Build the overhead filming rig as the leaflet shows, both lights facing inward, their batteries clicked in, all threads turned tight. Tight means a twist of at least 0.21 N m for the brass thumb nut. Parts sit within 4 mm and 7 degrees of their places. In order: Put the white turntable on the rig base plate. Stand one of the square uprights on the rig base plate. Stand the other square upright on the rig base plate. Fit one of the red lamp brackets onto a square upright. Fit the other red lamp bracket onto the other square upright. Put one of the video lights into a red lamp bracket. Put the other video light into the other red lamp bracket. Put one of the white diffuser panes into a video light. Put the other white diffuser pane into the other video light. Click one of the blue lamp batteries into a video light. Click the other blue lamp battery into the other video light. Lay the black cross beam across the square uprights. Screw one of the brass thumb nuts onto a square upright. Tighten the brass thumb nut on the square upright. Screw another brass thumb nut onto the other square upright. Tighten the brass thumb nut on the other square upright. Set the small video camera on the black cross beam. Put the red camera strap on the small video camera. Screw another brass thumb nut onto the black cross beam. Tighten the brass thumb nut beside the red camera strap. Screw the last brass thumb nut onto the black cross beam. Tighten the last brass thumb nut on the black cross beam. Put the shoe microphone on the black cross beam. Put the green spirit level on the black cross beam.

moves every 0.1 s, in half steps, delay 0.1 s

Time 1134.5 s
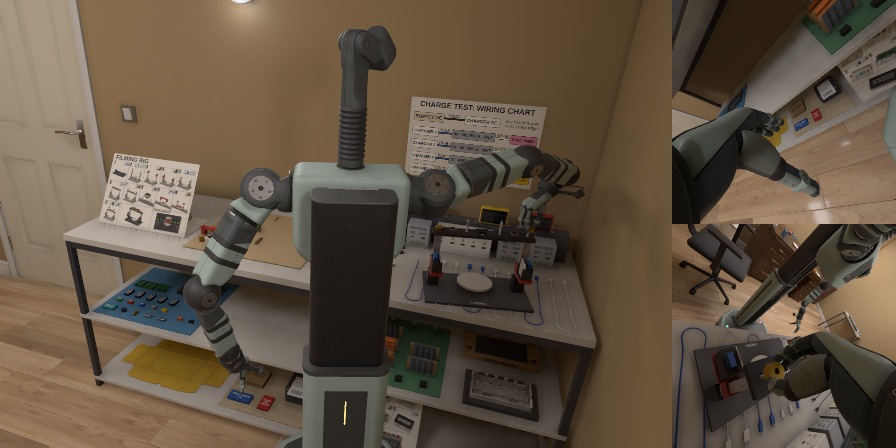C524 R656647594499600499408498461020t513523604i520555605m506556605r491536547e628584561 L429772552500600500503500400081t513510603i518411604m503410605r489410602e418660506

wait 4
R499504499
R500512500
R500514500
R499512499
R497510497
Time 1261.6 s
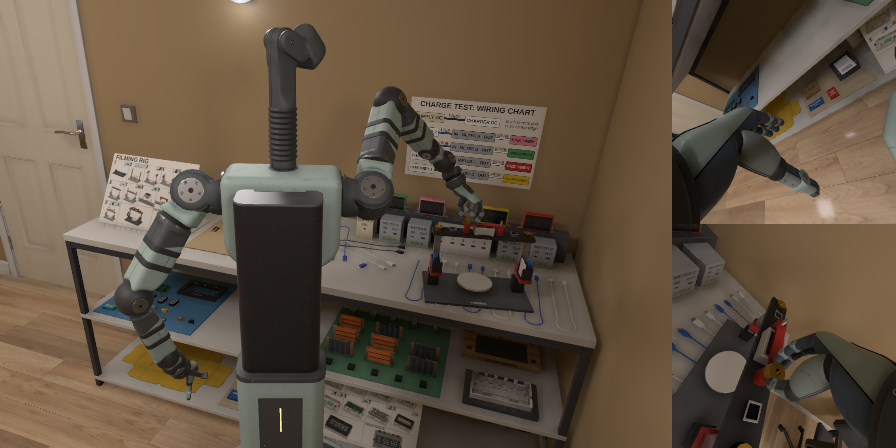C524 R608644601501600500584500446020t511523604i520555605m506557605r492536547e537554582 L390772545500600500504500400081t513510603i518411604m503410605r489410602e379660498

R499500499501616501500
R499500499501616501500
R497500497500616503500
R497500497502614504500
R497500497503614503500e577562479
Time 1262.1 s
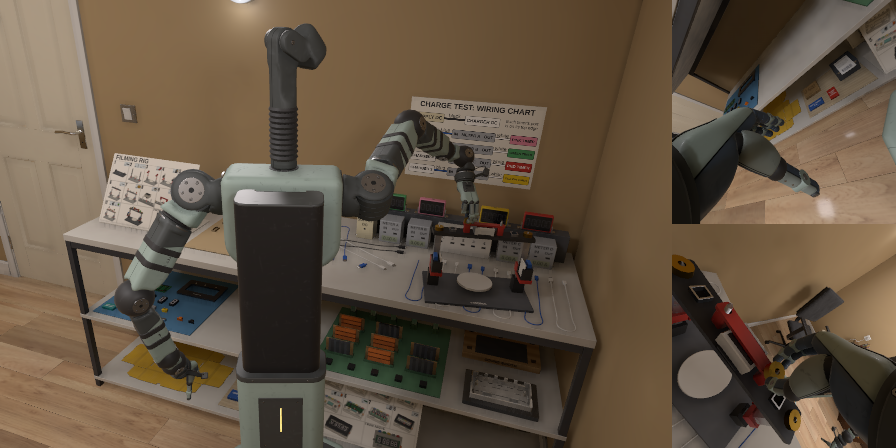C524 R608644601501600500483500401020t513523604i521555605m506557605r492536547e557574586 L390772545500600500504500400081t513510603i518411604m503410605r489410602e379660498

R497498497501606501500
R497498497500568503500
R497498497500526503500
R496498499
hold
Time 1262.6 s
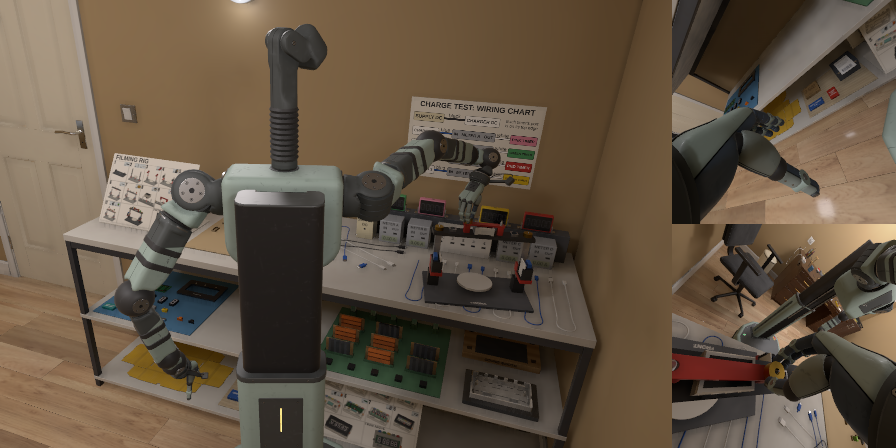C524 R608644601500600500429500430020t513523604i520555605m506557605r492536547e566581582 L390772545500600500504500400081t513510603i518411604m503410605r489410602e379660498

Rt502516496i498491498m499493498
R497498497500492500500t500505499i499497499m500498499
R497498497501476499500t499500500i500501500m500501500
R497492497501440499500t499500500
R496488499501404499500t499500500m500501500
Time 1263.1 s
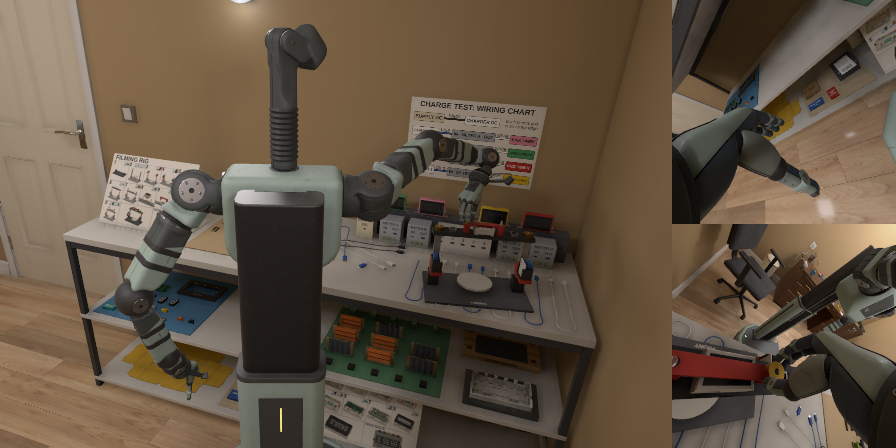C524 R608644601500600500434500425022t514522605i520556606m505557605r492536547e565580583 L390772545500600500504500400081t513510603i518411604m503410605r489410602e379660498

R497486500500384497500t499499500i500501500m500501500
R499490499500380497500t500497500i500502500m500503500
R498494496499380499500i500503500m500502500
R500496497499380499500e422430490
R500496497500380497500r500499502
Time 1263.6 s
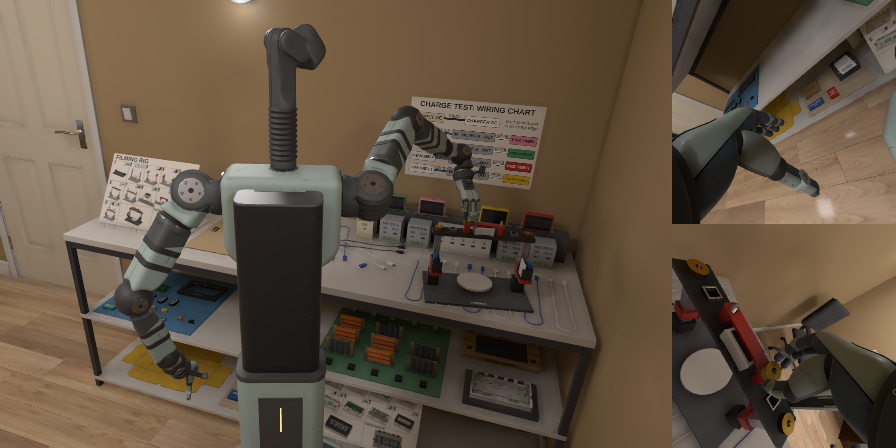C524 R608643601500600501526501404028t514519605i521560606m506560605r492536547e547564586 L390772545500600500504500400081t513510603i518411604m503410605r489410602e379660498

R499498499501382499500t499500500r500499504
R500498497501382499500r500499504
R500498497501382499500t499500500i499500500r500499505
R501498499501382499500r500499505e501462460
R501500499501384499500
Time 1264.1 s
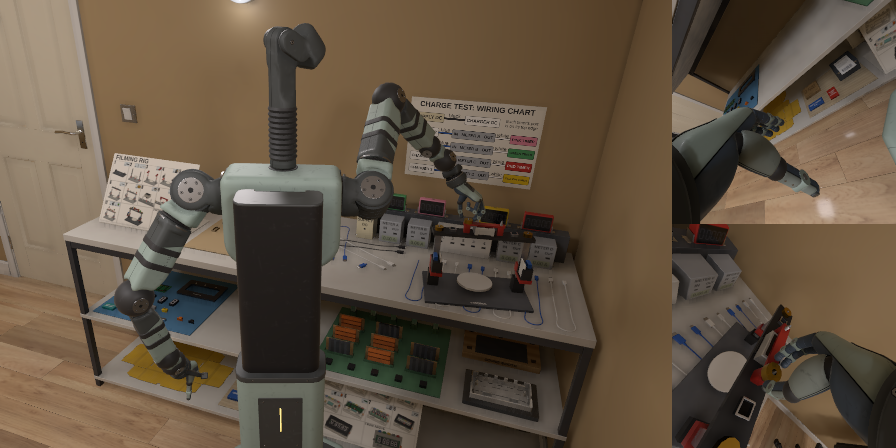C524 R608642601499600500598501479030t513518605i520561606m506560605r492534552e534549579 L390772545500600500504500400081t513510603i518411604m503410605r489410602e379660498

R501502499501386499500
R501504499501386499500
R504506498501386499500
R504508498503388497500
R503506497503424497500
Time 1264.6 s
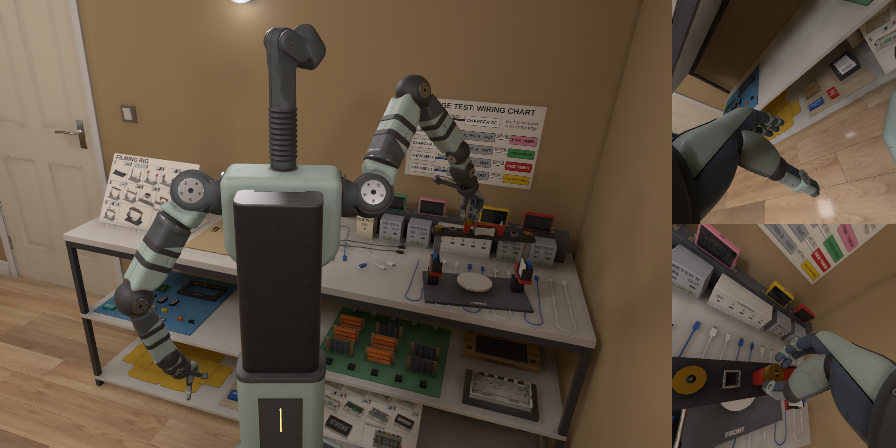C524 R608643601499600500567501574030t513518605i520561606m506560605r492534555e551543563 L390772545500600500504500400081t513510603i518411604m503410605r489410602e379660498

R501502499501468499500
hold
hold
R497498497
Rt500504500i500495500m500497501
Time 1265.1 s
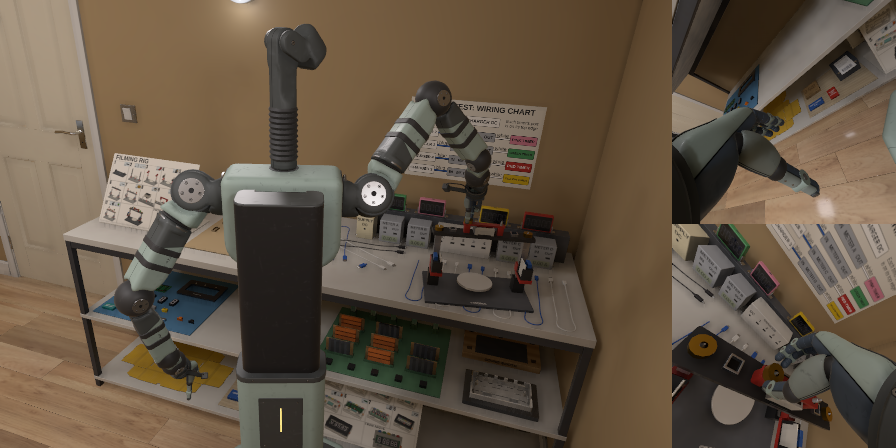C524 R608644601500600501538499593030t513518605i520561606m506560605r492534555e560545558 L390772545500600500504500400081t513510603i518411604m503410605r489410602e379660498

R500500497499502501500t500506500i500493500m500495501
R500500500499506501500t500506500m500495500
R500498500499510499500t500505499i500497499m500498499
R499498499499518499500t501513496i499495498m500496497r500500498
R499500499500532500500t502521493i499491497m499492496
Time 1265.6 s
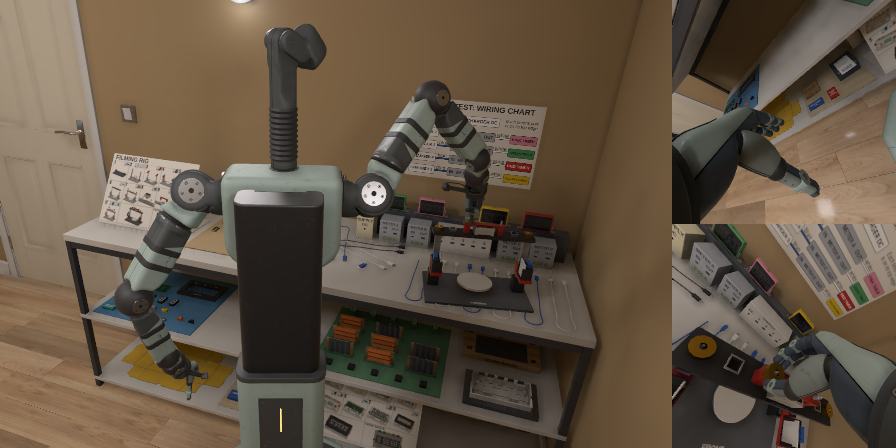C524 R608644601500600500542500591023t512520605i520556606m506557606r492534555e559545559 L390772545500600500504500400081t513510603i518411604m503410605r489410602e379660498

R499498499500552500500t503522493i499490497m499491497r500500497
R499498499500574500500i499489497m499490497
R499498499500588500500t503521493r500500498
R499498499500594500500i498489497r500500498
R499500499500594500500r500500498
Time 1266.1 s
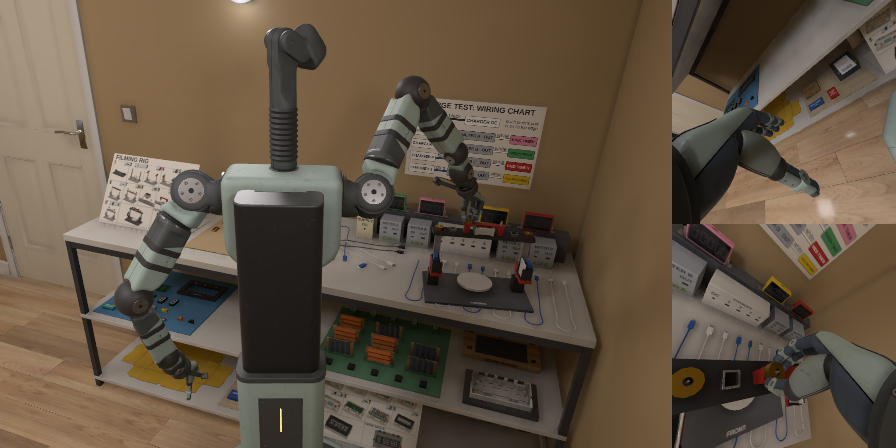C524 R608644601500600500582500557020t512523604i521555605m505556605r492534552e546543568 L390772545500600500504500400081t513510603i518411604m503410605r489410602e379660498

R497500497500596500500
R497500497501596501500r500500498
R497500497501596501500
R497500497499578501500
R497500497499542501500r500501499
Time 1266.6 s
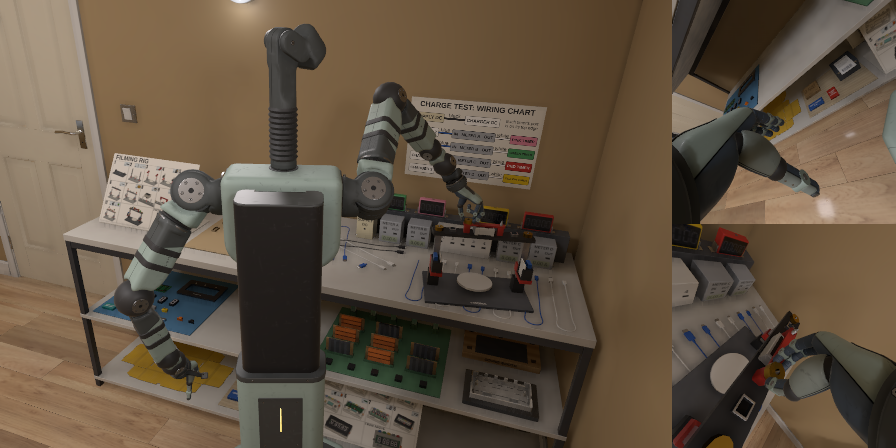C524 R608644601501600500597500474020t512523604i521555606m504556605r492534549e535550580 L390772545500600500504500400081t513510603i518411604m503410605r489410602e379660498

hold
hold
Ri498488496r499501499
R497500497500504503500
R497500497500522503500
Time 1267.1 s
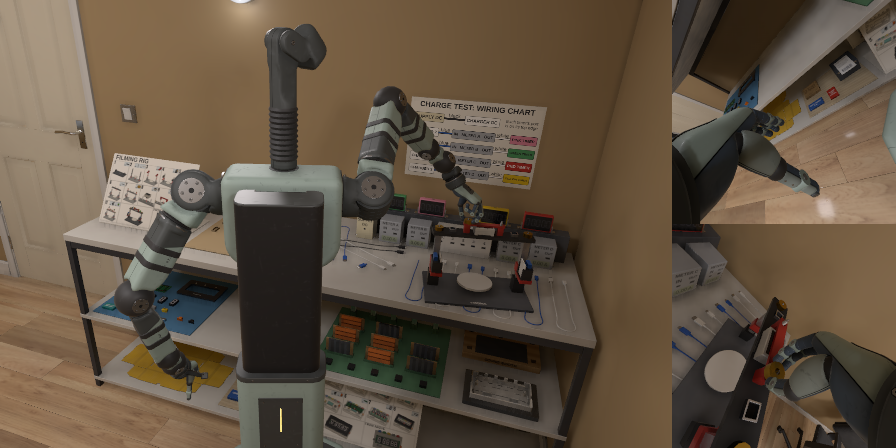C524 R608644601501600500590499457020t512523604i521555606m504556605r492535548e535552581 L390772545500600500504500400081t513510603i518411604m503410605r489410602e379660498

R497500497499542501500
R496500499500552500500
R496498499501554501500
R497498497500554503500
R497500497500554503500
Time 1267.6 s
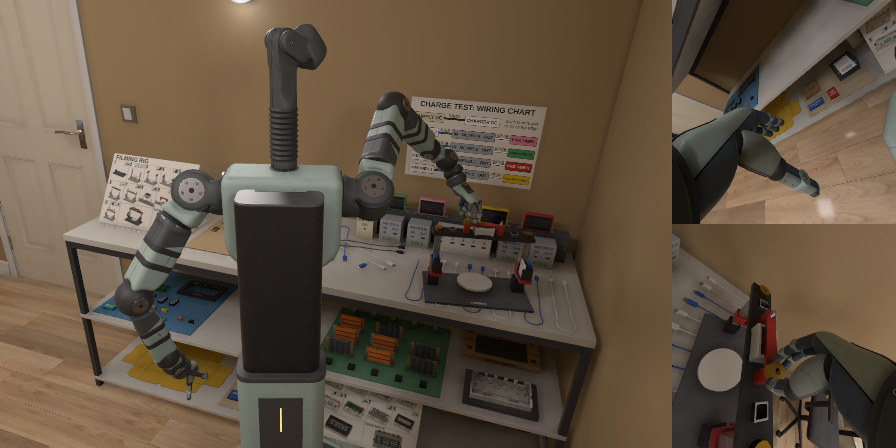C524 R608644601501600500570499429020t512523604i521555605m505557605r491535547e539556584 L390772545500600500504500400081t513510603i518411604m503410605r489410602e379660498

R494498497499554501500
R493498496500550500500
R493498496501532501500t506520493m500488495r500501500
R493498496
Rt508520493i497489496
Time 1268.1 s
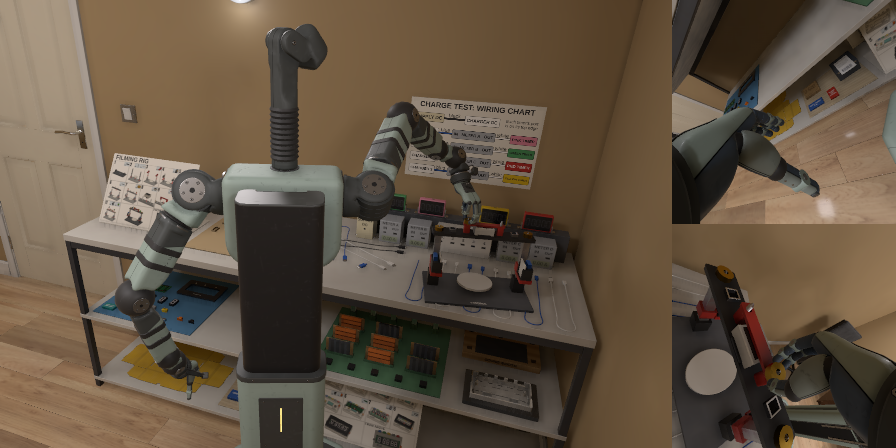C524 R608644601501600500534499406020t510524604i521555605m505558606r491536547e545563586 L390772545500600500504500400081t513510603i518411604m503410605r489410602e379660498

hold
R496498499499504501500
R496498499499520501500
R496498499501538501500
R494498497501546501500
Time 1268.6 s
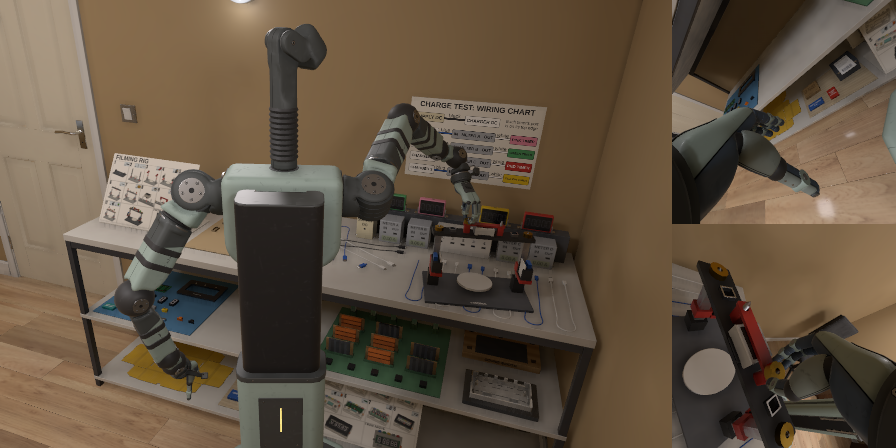C524 R608644601501600499528499404020t511524604i521555605m505557605r491536547e547565586 L390772545500600500504500400081t513510603i518411604m503410605r489410602e379660498

R494498497500544503500t508520493i497487496
R494498497500528503500
R494498497501512501500
Rt510520493
hold
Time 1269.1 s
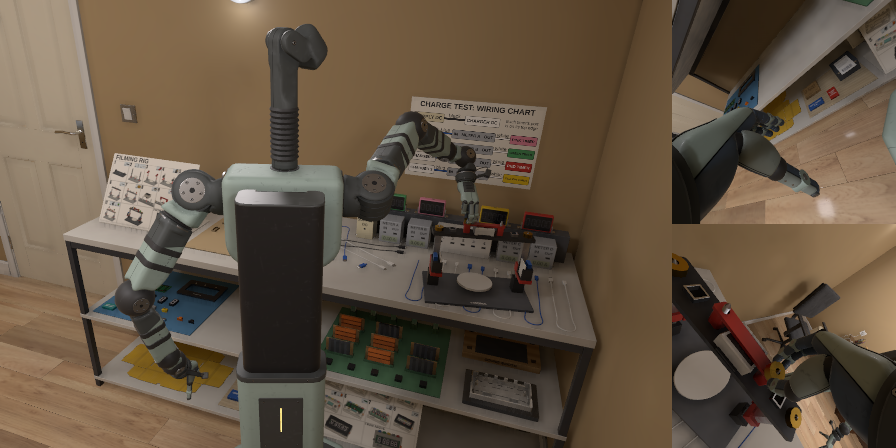C524 R608644601500600500500500400019t510524604i521555605m505557605r491536547e552569587 L390772545500600500504500400081t513510603i518411604m503410605r489410602e379660498

Rt508515495i497491497m500492497
Rt503505499i499497499m500497499
Rt499500500i500501500m500501500
Rt500499500
Rm500501500
Rt501499500i499500500m500501500
Rt500498500i500502500m500503500
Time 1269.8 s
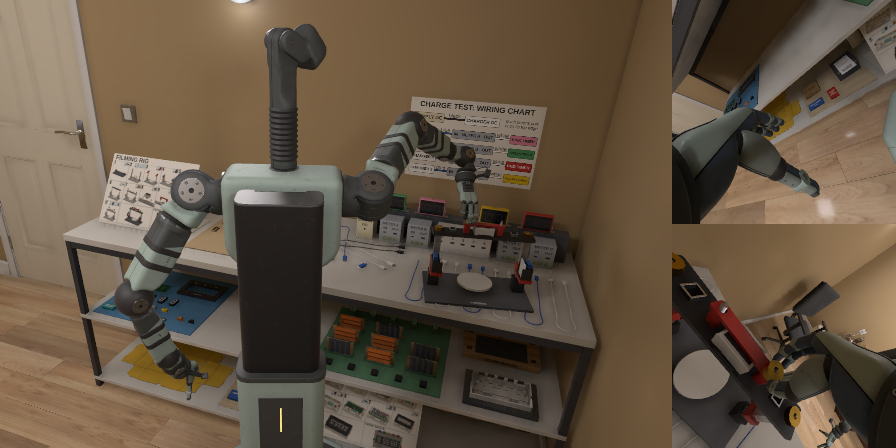C524 R608644601500600500499500400024t510521604i521558605m506559605r491536547e552569587 L390772545500600500504500400081t513510603i518411604m503410605r489410602e379660498

Rt500496500i500503500m500503500
Rt500497500m500501500
Rt501498500r500499502
Ri499501500r500499504
Rt502499500r500499504
Ri499500500r500499504
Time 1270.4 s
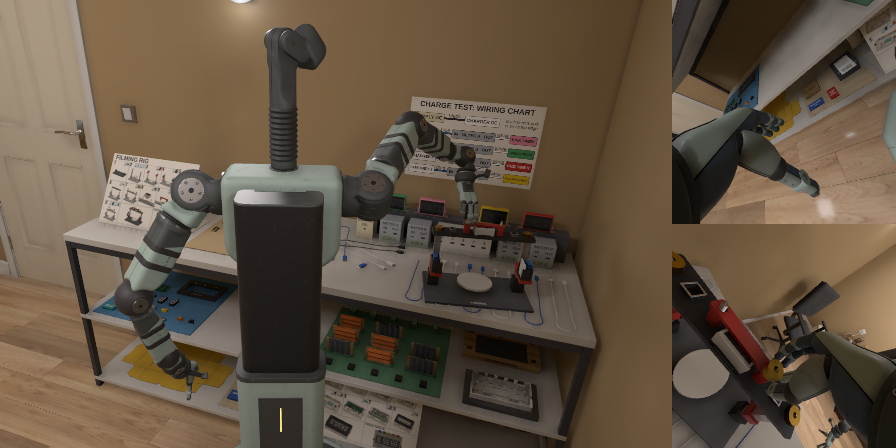C524 R608644601500600500499500400030t511518604i521561605m506561605r491535549e552569586 L390772545500600500504500400081t513510603i518411604m503410605r489410602e379660498

Rr501499504
hold
Rr500499502
hold
R500498497r500500501
R501498496
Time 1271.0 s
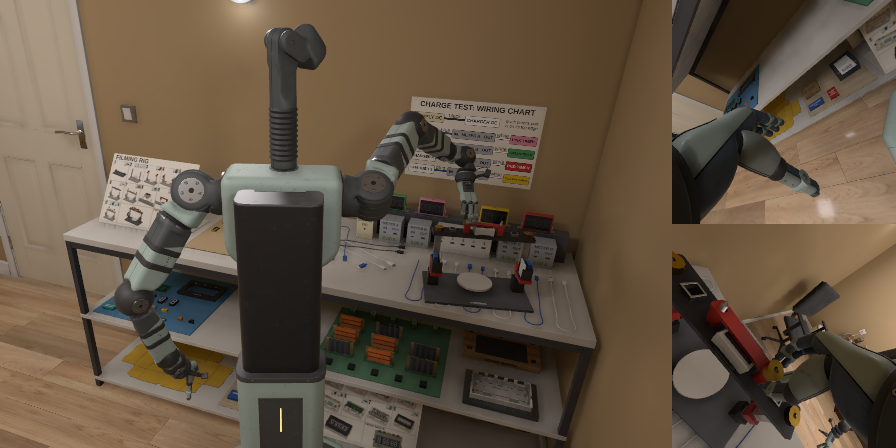C524 R608644601500600500499500400031t512517604i520561605m506561605r491534555e552569586 L390772545500600500504500400081t513510603i518411604m503410605r489410602e379660498

hold
hold
hold
R498484496t501497500i500504500m500504500
R498468496t501495500i500505500m500506500
R497452497
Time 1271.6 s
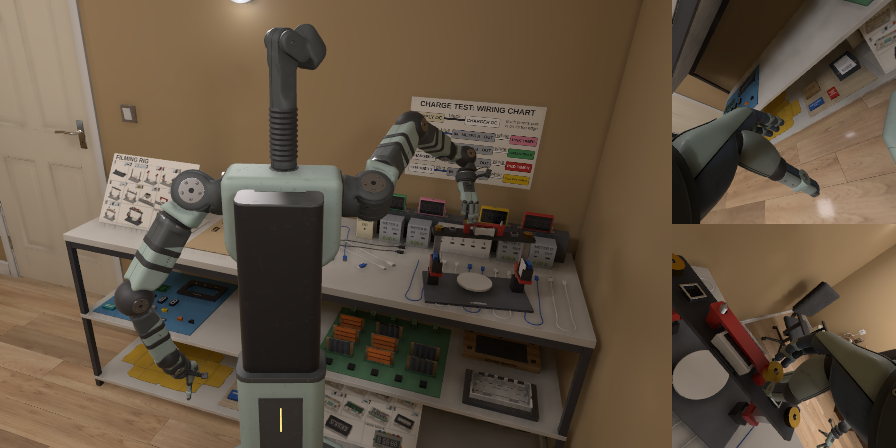C524 R608643600500600500499500400032t512517604i520562606m506562605r492534555e552569586 L390772545500600500504500400081t513510603i518411604m503410605r489410602e379660498

R500444497i500502500
R500450497
R499462499
R499478499
hold
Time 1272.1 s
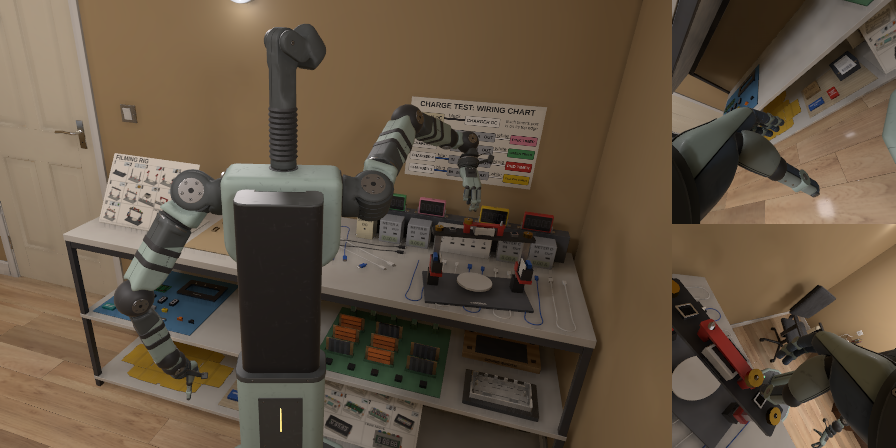C524 R608631600500600500499500400041t513513604i520566606m506567605r492534555e549564585 L390772545500600500504500400081t513510603i518411604m503410605r489410602e379660498

hold
hold
B502502502
B507506508
B514513517
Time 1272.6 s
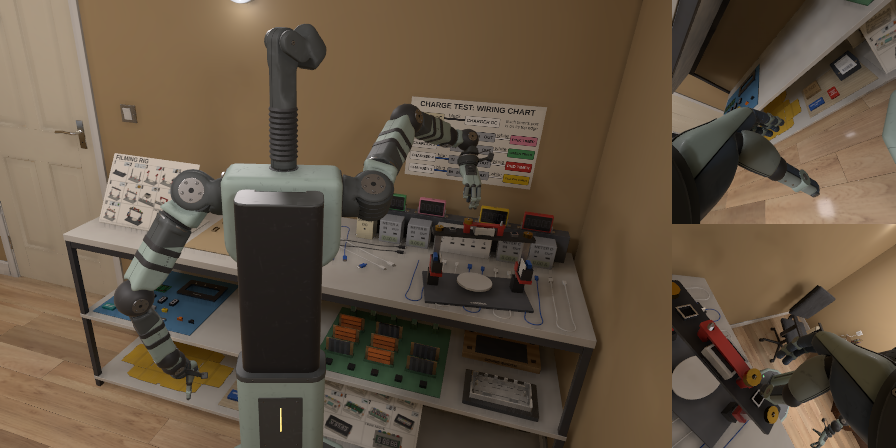C524 R607631602500600500500500400041t513513604i520566606m506567605r492534555e547564587 L389771545500600500505500400081t513510603i518411604m503410605r489410602e378660498

B522521527
B530529535
B536535542
B540540549
B543544554
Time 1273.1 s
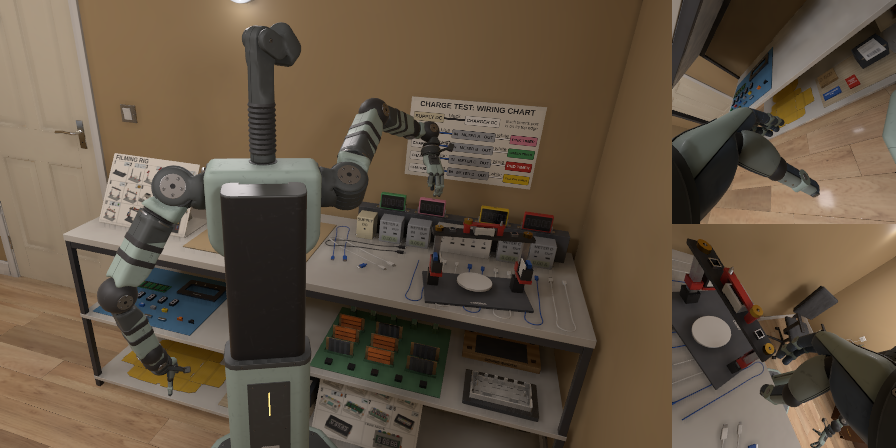C524 R580631631500600500512500401041t513513604i520566606m506567605r492534555e526564606 L370772549500600500517500401081t513510603i518411604m503410605r489410602e367660500

B547547557
B548548559
B548549560
B547548559
B546546556
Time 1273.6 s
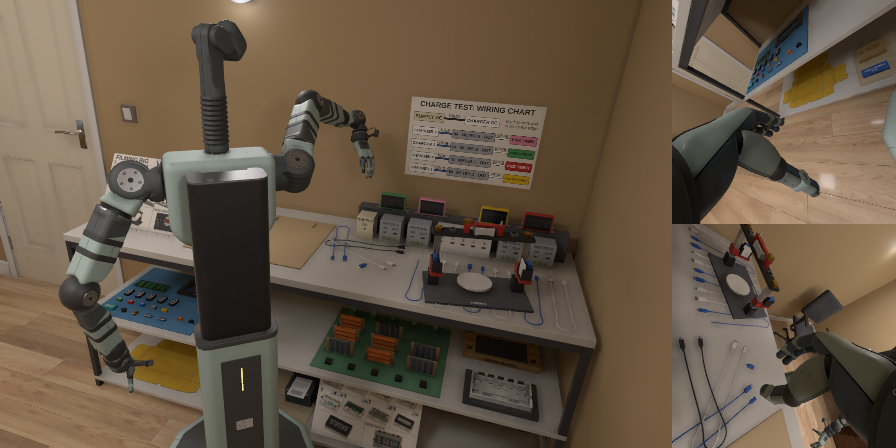C524 R523631675500600500533500405041t513513604i520566606m506567605r492534555e478564638 L336772549500600500537500407081t513510603i518411604m503410605r489410602e344660501

B543543552
B538538547
B533532541
B527526533
B520519524
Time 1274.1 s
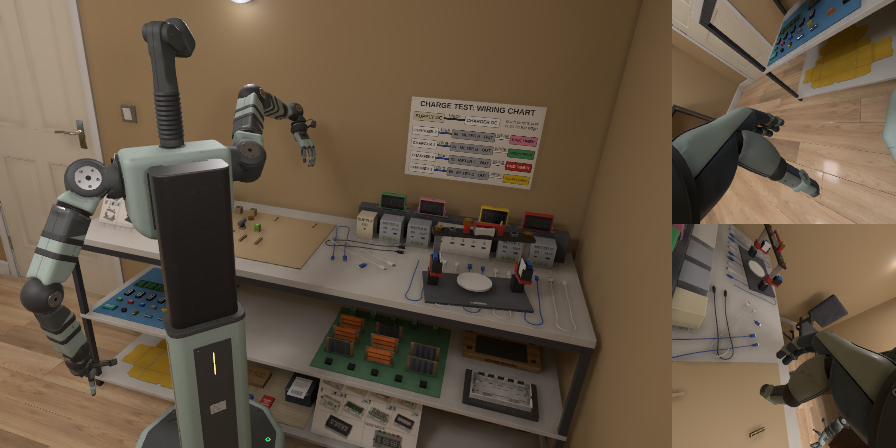C524 R471630700500600500549500413041t513513604i520566606m506567605r492534555e430564657 L309772544500600500553500415081t513510603i518411604m503410605r489410602e324660498

B512512514
hold
hold
hold
hold
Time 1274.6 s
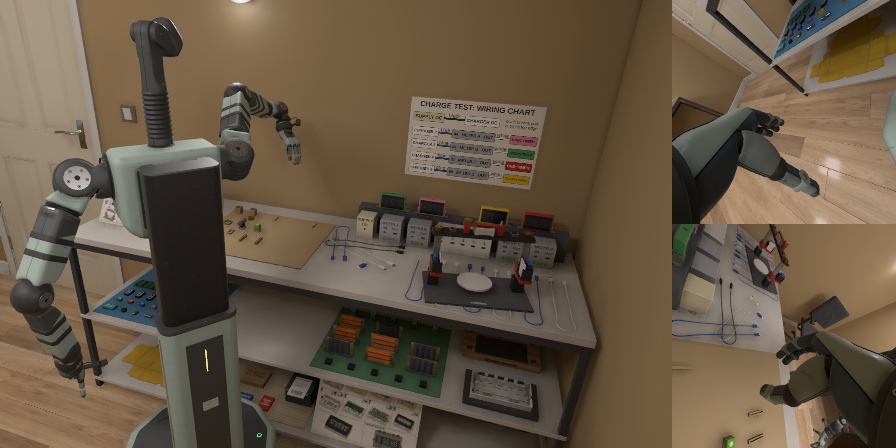C524 R460630703500600500552500414041t513513604i520566606m506567605r492534555e417564660 L304772542500600501556500417081t513510603i518411604m503410605r489410602e319660496

hold
hold
hold
hold
hold
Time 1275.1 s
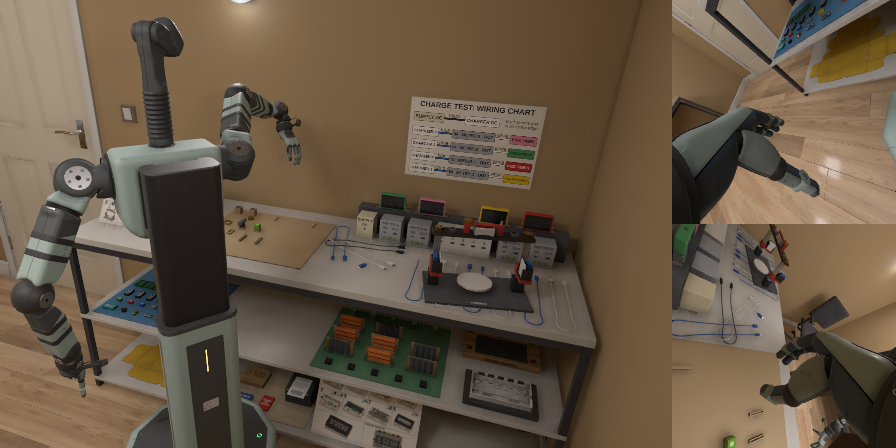C524 R460631704500600500552500414041t513513604i520566606m506567605r492534555e417564660 L304772543500600500556500417081t513510603i518411604m503410605r489410602e319660497

hold
R499500498500498500500
R494506500500486500500
R487514504500472500500
R479524508500454500500
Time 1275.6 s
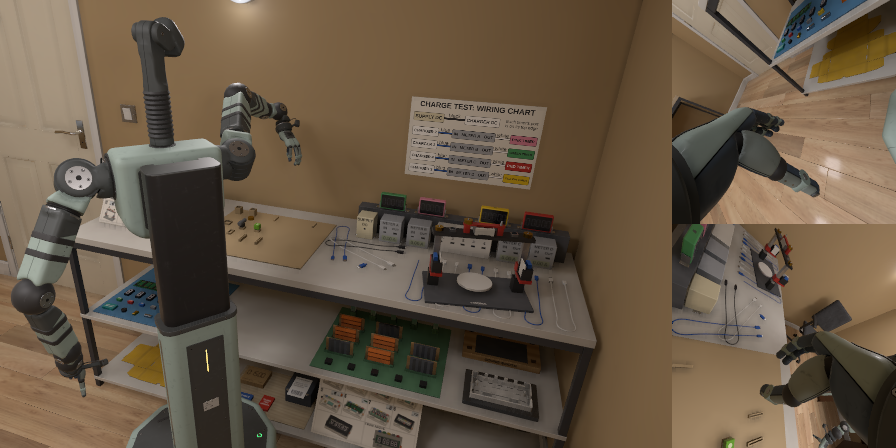C524 R459632704500600500558500418041t513513604i520566606m506567605r492534555e417564660 L304772542500600500556500417081t513510603i518411604m503410605r489410602e319660497

R474532511502440499500
R470534512502432499500
R470534512502430499500
R472534512500430500500
R473532514500428500500
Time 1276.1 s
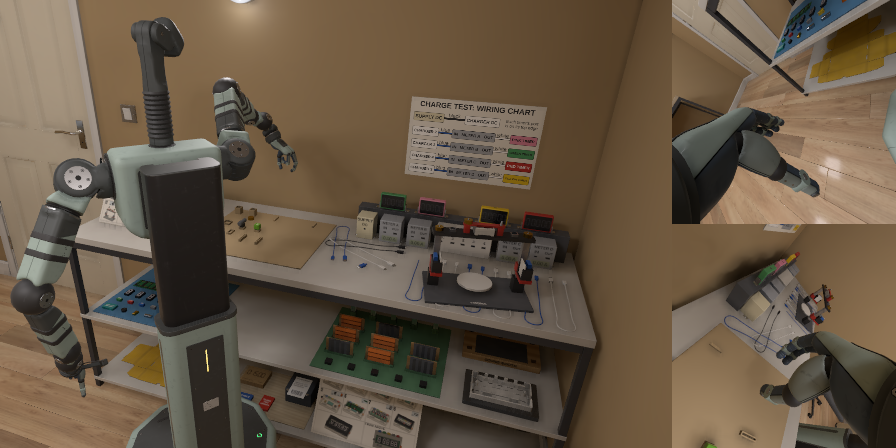C524 R452642708500600500595500469041t513513604i520566606m506567605r492534555e407559655 L304772542500600500556500417081t513510603i518411604m503410605r489410602e319660497

R473532514502428499500
R473534514502430499500
R473534514502430499500
R473532514502430499500e481500493
R473532514502430499500e484504496
